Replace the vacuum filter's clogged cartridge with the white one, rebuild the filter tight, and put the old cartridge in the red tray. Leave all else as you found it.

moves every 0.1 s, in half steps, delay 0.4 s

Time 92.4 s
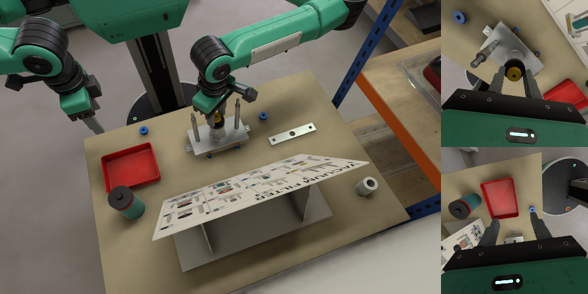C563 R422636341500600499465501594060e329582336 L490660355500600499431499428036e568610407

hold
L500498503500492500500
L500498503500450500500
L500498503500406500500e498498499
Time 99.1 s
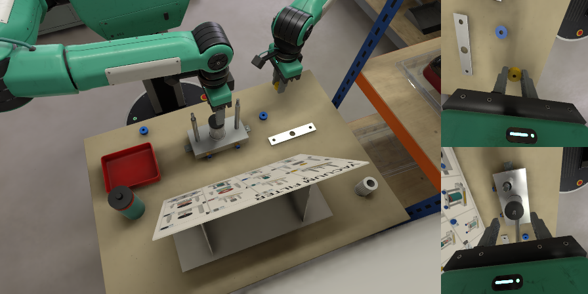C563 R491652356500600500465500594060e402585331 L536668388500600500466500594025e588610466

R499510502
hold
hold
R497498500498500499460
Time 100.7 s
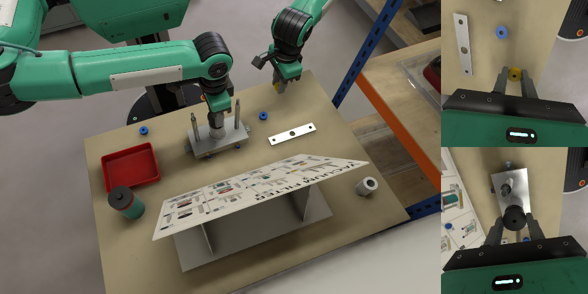C563 R491655356500600500465500594045e402585331 L536669388500600500466500594025e588611466

R424486500 L497540500
R407496500 L499530502
R409508501 L499518502
R419524501e428510488 L499510502500500500515
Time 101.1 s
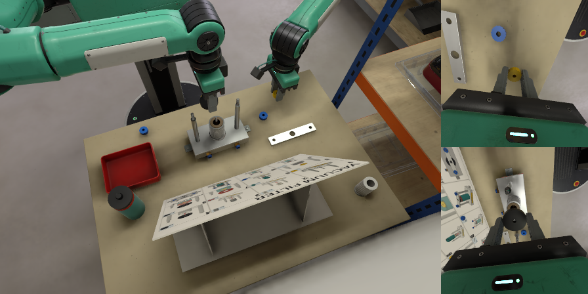C563 R486639357500600500465500594045e396577331 L536679388500600500466500594025e588614465

R432550501e443522489
R442570501e456536489 L499502502
R447582500e457544487
R449584501e458546489
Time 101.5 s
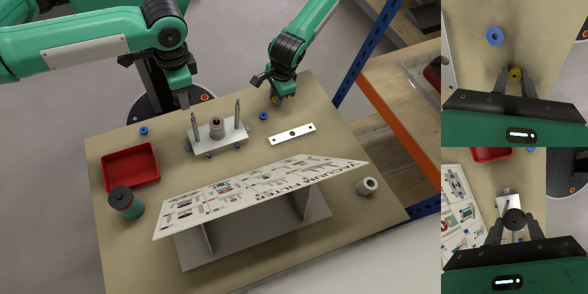C563 R469638357500600500465501594045e380577328 L536686388500600500467500594025e587616465

R456574502e470542493
R463562502e476536495
R476544502e485526496
R486530502
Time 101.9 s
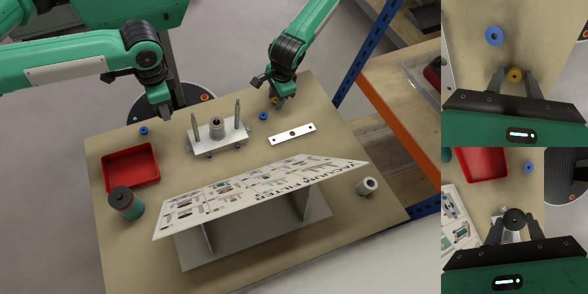C563 R456652357500600500465500594045e369583326 L537687388499600500467500594040e587616465

R494514501
hold
hold
R497512500
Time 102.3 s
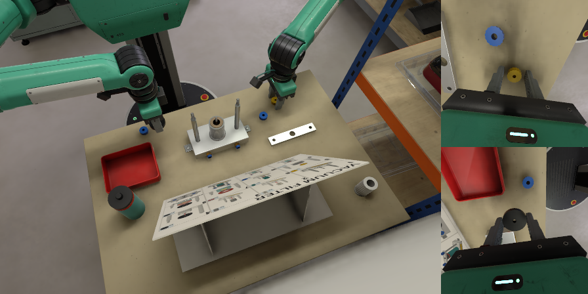C563 R448665357500600500465500594045e363590325 L536687388500600500467500594040e587616465

R497528500
R497542500 L497498500
R499548502
R499550502
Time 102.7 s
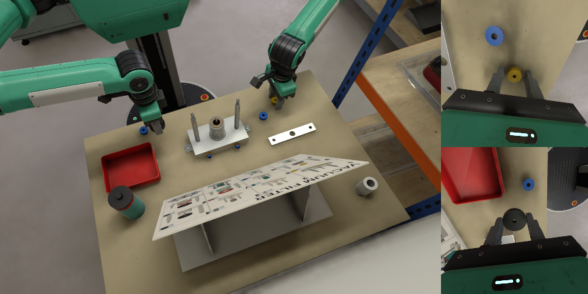C563 R448667357500600500465500594045e363591325 L536687388500600500467500594040e587616465

R497546500
R497540500
R497532500
R497520500e503510500
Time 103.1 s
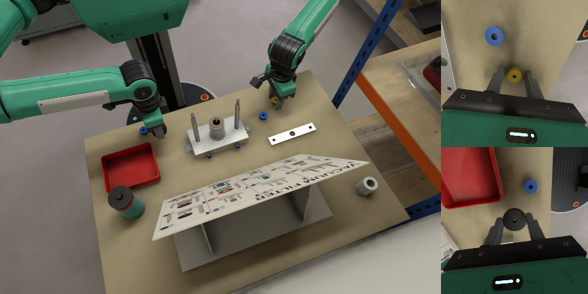C563 R448676357500600500465500594045e364597324 L536687388500600500467500594040e587616465

R499510502500500500515e501500498
R499504502
hold
hold
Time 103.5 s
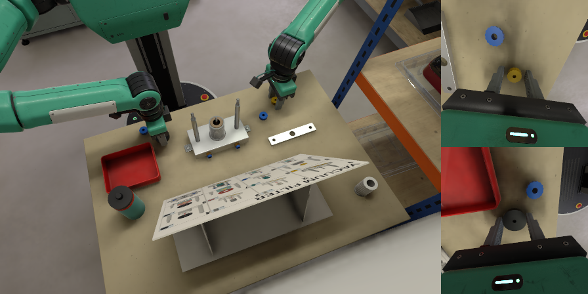C563 R448685357500600500465500594045e365602324 L536687388500600500467500594040e587616465

R497494500 L497494500
R497480500 L497478500
R497462500501500498492 L494456501500500500518
R494442498 L486436495500502500500
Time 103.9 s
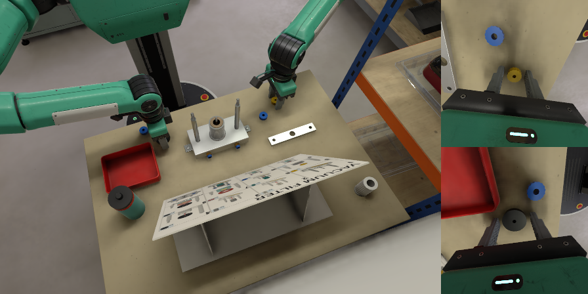C563 R448687357500600500465500594060e366603324 L536687388500600500467500594040e587616465

R489428494 L475424486500504500500
R484418488 L461414475501508498500
R480414483 L451412465501510498500e497482428
R477410480 L445410461500512500500e495474421
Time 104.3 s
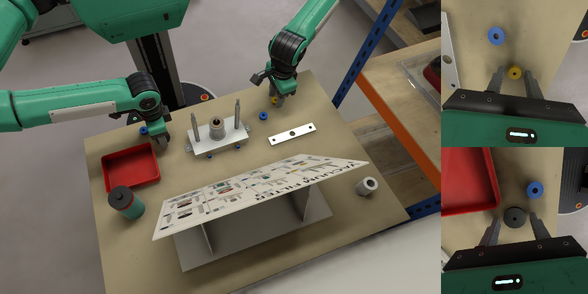C563 R448683357500600500465500594052e365600324 L536682388499600500467500594042e588615465

R477410480 L443410462500512500500
R476410482e465452516 L442410464500512500500
R479412481 L443412462500512500500
R481422485 L442426461500512500500
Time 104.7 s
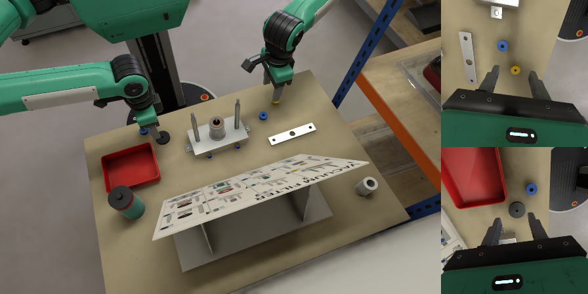C563 R445666354500600500465500594052e358591326 L529665383500600500471500596058e587612456

R482436487 L439442458500514500500
R487454490 L429468448500516500500
R492470494 L419490441500516500500e453488399
R497484498 L422514444500516500500
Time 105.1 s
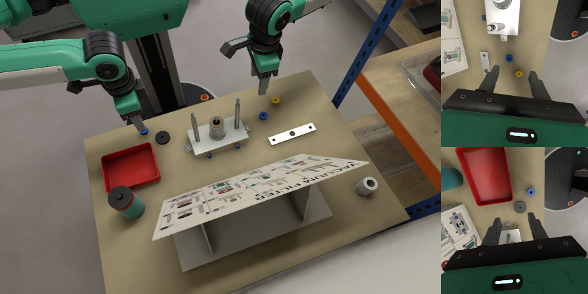C563 R441647350500600500465500593052e350581329 L517646375500600500480500598058e584606438

L433532452499514502500
L451550465499510502500
L467554477498508499500
L481546488
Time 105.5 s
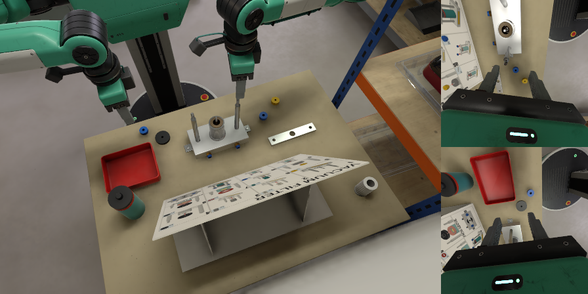C563 R438636347500600500465500594052e346577331 L502639364500600500491500600058e575602418

L491532496
L496516499499500502500
hold
hold
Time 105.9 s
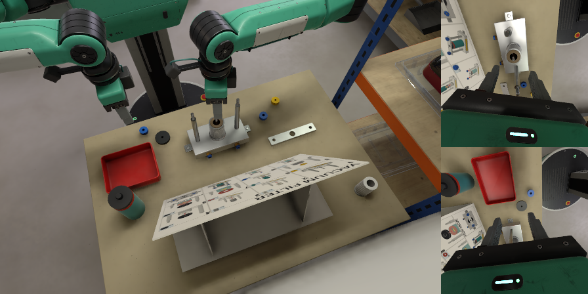C563 R438636347500600500465500594052e346576331 L491648356500600500500500600058e568606406

L500498503
hold
hold
L500498503
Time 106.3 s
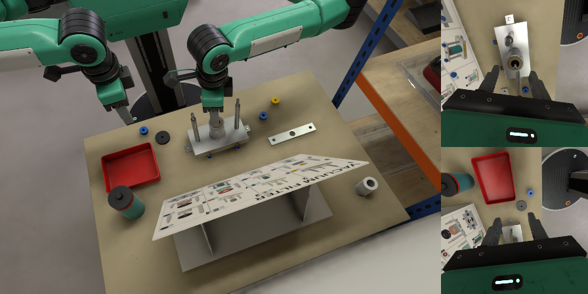C563 R438636347500600500465500594052e346576331 L489653355500600500500500600058e567608405

R500498503 L502500504
hold
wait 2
L499514502
L499534502
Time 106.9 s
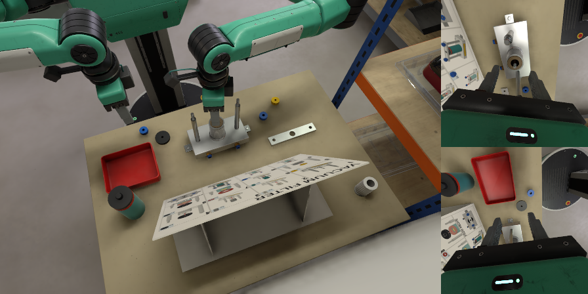C563 R438636347500600500465500594052e346576331 L490653355500600500500500600058e567608406

L499550502
L499554502
L499548502
L499540502
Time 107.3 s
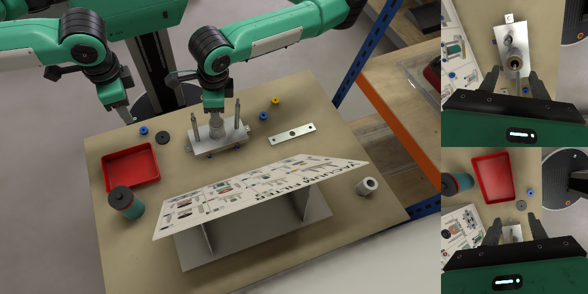C563 R438636347500600500465500594052e346576331 L490655355500600500500500600058e567609406

L499524502
L499516502
hold
hold
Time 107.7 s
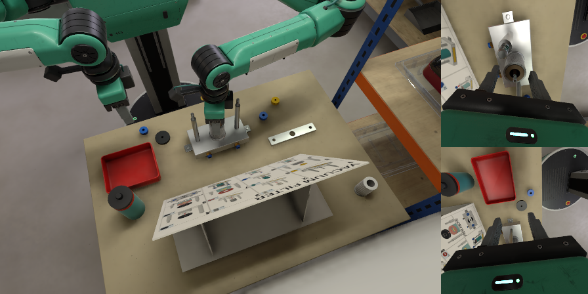C563 R438636347500600500465500594052e346576331 L490666356500600500500500600058e567615407

L499498502498502499460
L499498502500502500460
L500498503500500500460
L500498503500498500490
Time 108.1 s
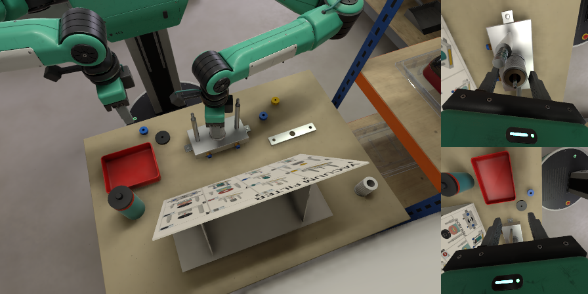C563 R438636347500600500465500594052e346576331 L490669355500600500500500600058e567617407

L499494502500500500490
L499478502500500500490
L499454502
L499430502
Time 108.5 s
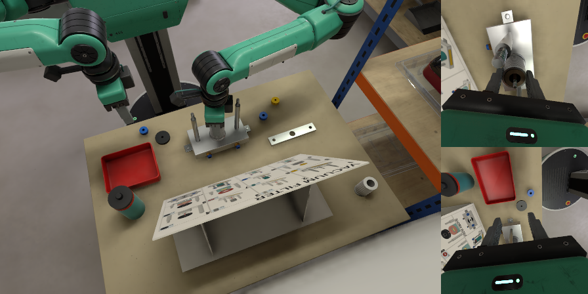C563 R438636347500600500465500594052e346576331 L490669356500600500501500600043e567617407

L498412503
L500396503
Re501504498 L504390505e499434494
L511392508e506412509
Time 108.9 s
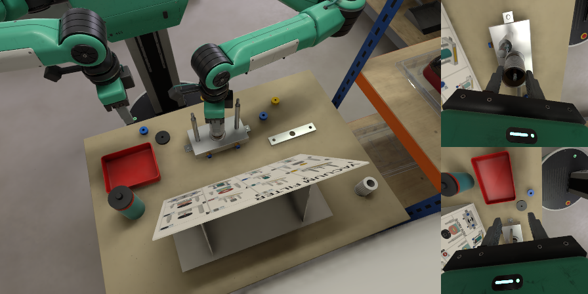C563 R438636347500600500465500594052e346576331 L490663355500600500501500600043e567615407

R503500502 L520404513e510410523
R521500506 L537432518e520430540
R543500510 L553464523e529466552
R568500514 L577488531e539498567
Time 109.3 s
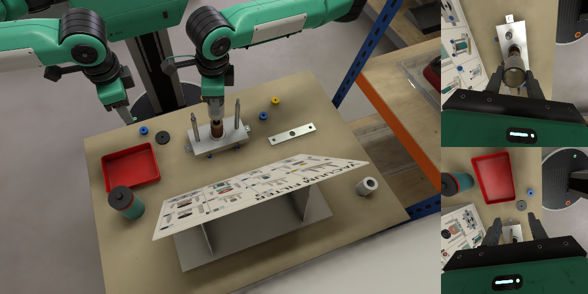C563 R438636347500600500465500594052e346576331 L490641356500600500501500600043e567604405

R585500517 L595498540
R599502522 L597514541
R605502524498502499500 L588532536
R607502521e612496507 L579552532
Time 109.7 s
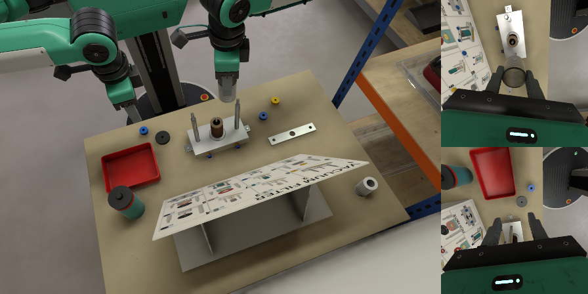C563 R444636348500600500465500594052e352576330 L500629359500600500500500600043e572589414

R604504519498500499500e612498515 L573568530
R596518520e601508516 L571578529
R582534517 L568578529
R560546510 L556568525
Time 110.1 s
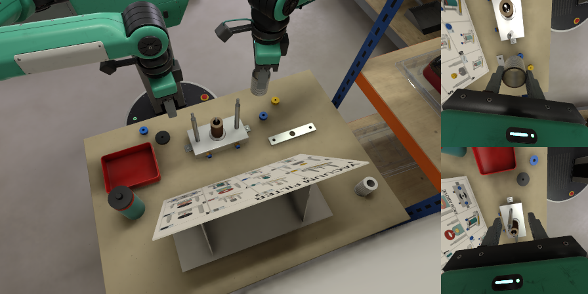C563 R466637352500600500465500594052e373575328 L520634367500600500500500600043e581593432

R540552507 L541556519
R522546504 L527542511
R509532502 L515528506
R502514501 L505514504
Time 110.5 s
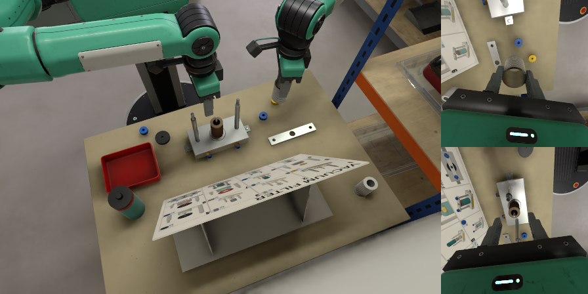C563 R487642356499600500465500594052e395576331 L536650372500600500501500600043e586601448

hold
hold
hold
hold
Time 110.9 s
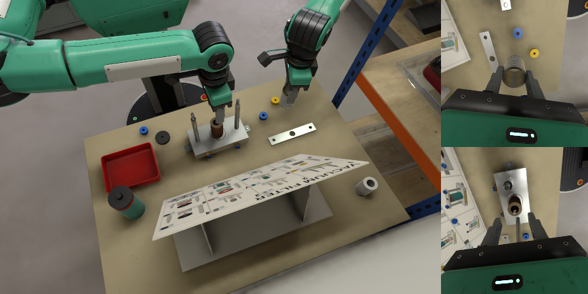C563 R491651356500600500465500594052e402581332 L542659374500600500500500600043e587605455

hold
R494498501
L494496501
hold
R497498500
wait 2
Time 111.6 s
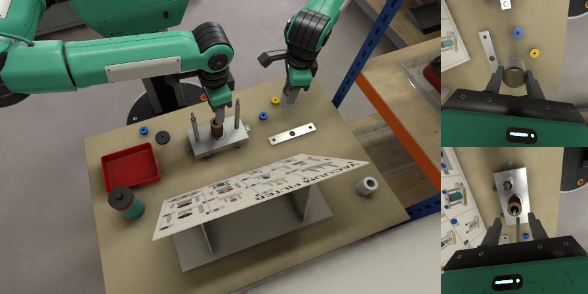C563 R491651356500600500465500594052e402582331 L542659374500600500500500600043e587605456

Le501488498
Re504502501 L497498500e500470497
Le500464497
Le498460496
Le496456495
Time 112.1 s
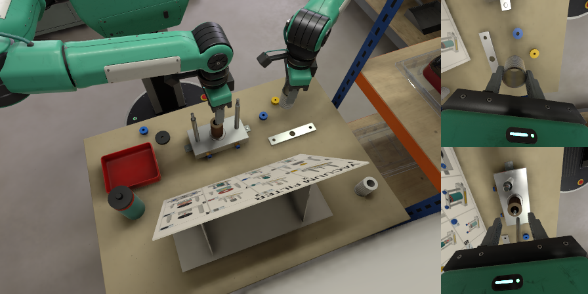C563 R491651356500600500465500594052e402582331 L541659374500600500501500600043e587605455

Le497460498
Le495460494
Le493456492
Le492454491
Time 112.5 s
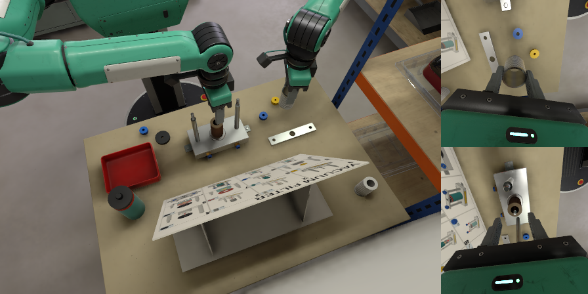C563 R491651356500600500465500594052e402581331 L541660374500600500501500600043e587598455

L497496500e490452490
Le488452489
Le487452488
Le489460492
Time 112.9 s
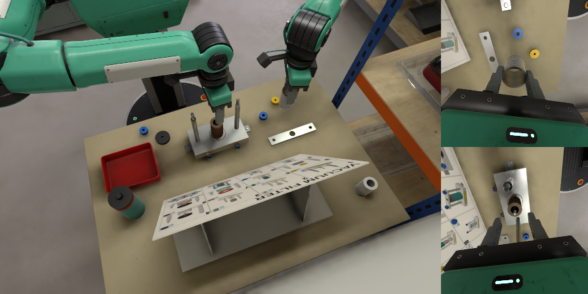C563 R491651356500600500465500594052e402582331 L541659374500600500500500600043e586589455

hold
hold
L497498500
hold
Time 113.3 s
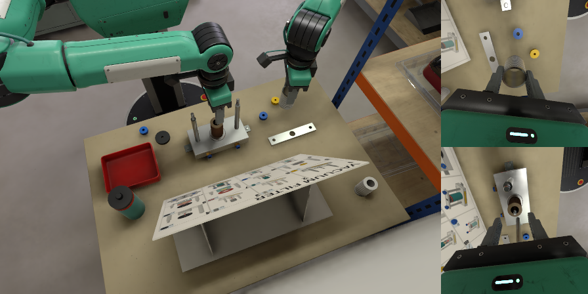C563 R491651356500600500465500594052e402582331 L541659374500600500500500600043e584578453

hold
L496512502e505516496
R497502500 L496528502e509534494
R499516502 L499542502e510544493
R498534503 L500548500e509542492
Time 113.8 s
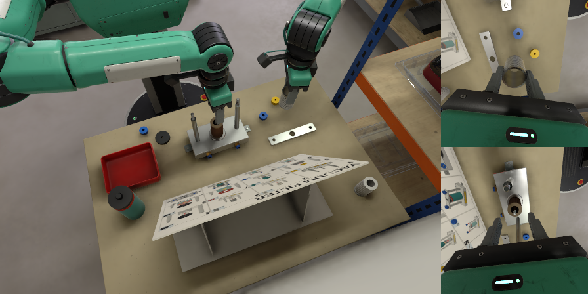C563 R491651356500600500465500594052e402582331 L541659374500600500500500600043e583576453

R496548502 L500550500e507542490
R496554502 L499546502e506540492
R496550502 L499538502e503530490
R499538502 L499530502
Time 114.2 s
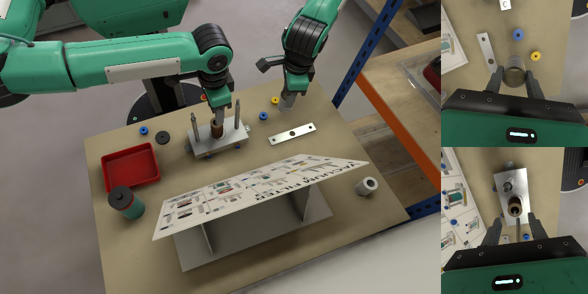C563 R491653356500600500465500594052e402582331 L541665374500600500500500600043e585581452

R497524500 L497518500
R496514502500500500460 L497510500498500499515
R497504500500500500460 L497504500
R499500502500500500460
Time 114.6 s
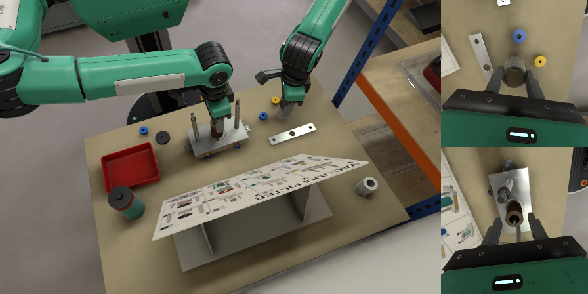C563 R491664356500600500465500594052e403588331 L541675374500600500501500600043e586589450

R499498502500500500490
R499496502500500500490
R497478500500500500490
R497456500 L499494502
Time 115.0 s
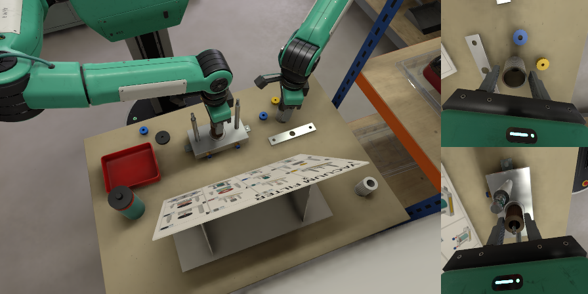C563 R491668356500600500465500594035e404590330 L541679374500600500501500600058e586591450

R497432500 L499478502
R498418503 L497458500500500500494
R497406500500502500500 L496438499
R497406498500504500500 L496426495
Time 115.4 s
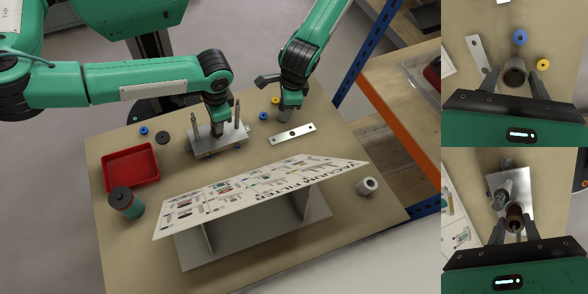C563 R491666356500600500465500594035e404590331 L541679374500600500501500600058e586591450

R497432490500506500500 L495418476500494500500e492468487
R496464479500510500500 L493416457500488500500e489462469
R492492454500522500500 L491416443500484500500e484458455
R486508429498534499500 L490420440502484501500e480460447
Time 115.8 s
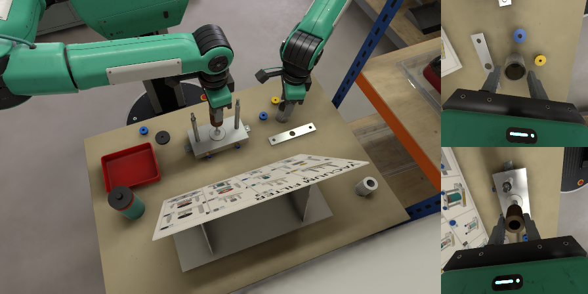C563 R491650356500600500466500594035e402581331 L541671374500600500501500600052e586589452

R476520416498542499500 L490422440500484500500
R464528415498548499500 L492422441500484500500
R448532423500548500500 L497424440500482500500
R433534429500548500500e439512484 L503426437500482500500
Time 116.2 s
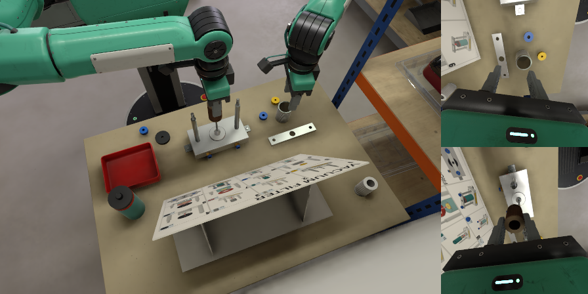C563 R490641351499600500475500597035e399577332 L541654366500600499493501600052e584581447

R422534444498548499500 L510432434500482500500
R415532456498548499500 L516434432498480499500
R423530472500540500500 L521436433498480499500e465472446
R440524482500530500500 L524436433500480500500e463472447
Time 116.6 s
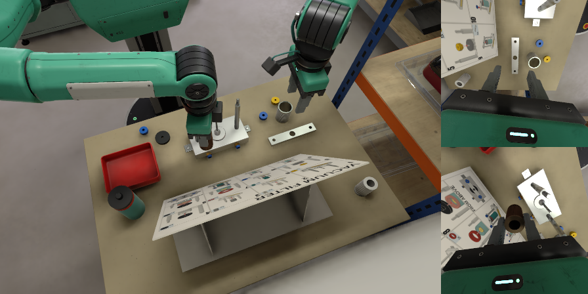C563 R483647333500600500508500600035e390580329 L540637352500600500480500598052e579573437

R460520493500518500500 L537448435500478500500
R477516497500510500500 L553462440498476499500
R490510500 L569476445498476499500
L577486451498478499500
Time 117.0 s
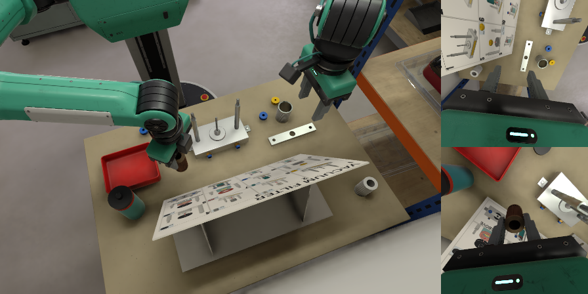C563 R467654323500600500541500591035e374582326 L543624337500600500466500594052e572567427

L581500456498478499500
L579512462498480499500
L577536475500484500500
L575558487498486499500
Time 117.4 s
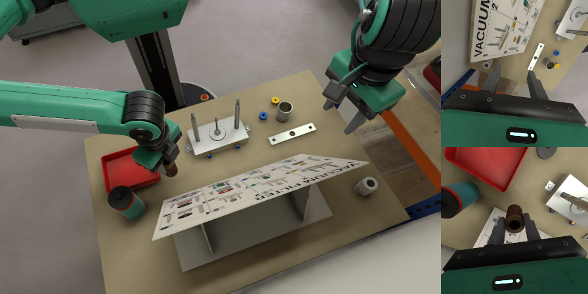C563 R461658322500600500549500587035e369583326 L554615323500600500451500587052e566565417

L572570494500488497500
L567572498500490497500
L548580496498492499500
L528588499
